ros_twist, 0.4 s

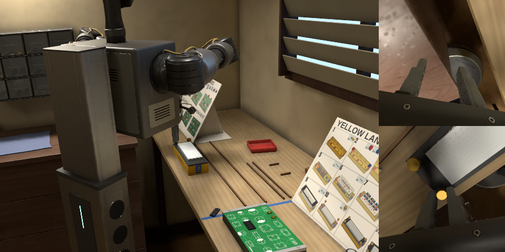R 371 61 840, 0 0 -100, -89 -45 0, 16. L 369 304 880, 0 0 -100, 21 -98 0, 47. Base. Camera -785 -954 1415, 74 60 -32, 61 -79 -6

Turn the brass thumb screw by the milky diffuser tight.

right_twist: {linear: {x: 0.000, y: 0.001, z: 0.000}, angular: {x: 0.00, y: 0.00, z: -0.10}}
right_gripper: {position: 0.000}
left_twist: {linear: {x: 0.000, y: 0.000, z: 0.000}, angular: {x: 0.00, y: 0.00, z: 0.00}}
left_gripper: {position: 0.047}
cmd_vel: {linear: {x: 0.000, y: 0.000}, angular: {z: 0.000}}
